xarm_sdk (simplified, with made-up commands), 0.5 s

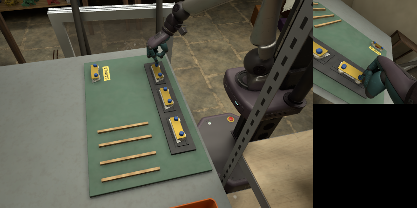R 458 -161 68, 0 12 -99, 100 4 1, 0, tips 21 44 80, 18 44 123, 6 43 75, -10 40 67, -22 38 59. Base. Camera 655 669 737, -15 -65 -75, -97 23 1
arm.set_servo_cartesian([458.2, -161.1, 68.1, 179.6, -6.7, 92.5])
arm.set_gripper_position(0)
arm.move_thumb(21.3, 43.9, 80.5)
arm.move_index(17.8, 44.1, 123.2)
arm.move_middle(5.8, 43.3, 74.8)
arm.move_ring(-10.1, 39.8, 66.6)
arm.move_little(-22.2, 38.3, 59.3)
base.move(0.0, 0.0, 0.0)

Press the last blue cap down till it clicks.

arm.set_servo_cartesian([466.3, -162.0, 101.7, 180.1, -5.6, 92.6])
arm.move_thumb(21.4, 44.0, 80.7)
arm.move_index(16.6, 50.4, 125.6)
arm.move_middle(5.7, 43.1, 75.1)
arm.move_ring(-10.2, 39.8, 66.5)
arm.move_little(-22.1, 38.3, 59.2)
base.move(0.0, -0.1, 0.0)
